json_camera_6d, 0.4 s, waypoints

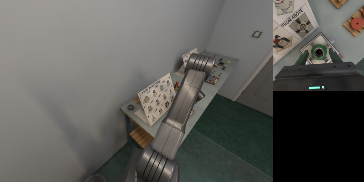R 422 130 975, -6 44 90, 99 -10 12, 71. Base. Camera 789, 0 -77 -64
{"arm": {"position": [0.422, 0.130, 0.975], "rotation": [-0.141, -0.892, 0.429, 0.988, -0.100, 0.117], "gripper": 0.071}, "base": [0.000, 0.000, 0.000]}

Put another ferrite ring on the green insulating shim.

{"arm": {"position": [0.384, 0.110, 0.917], "rotation": [0.074, -0.940, 0.333, 0.997, 0.068, -0.028], "gripper": 0.080}, "base": [0.000, 0.001, -0.001]}
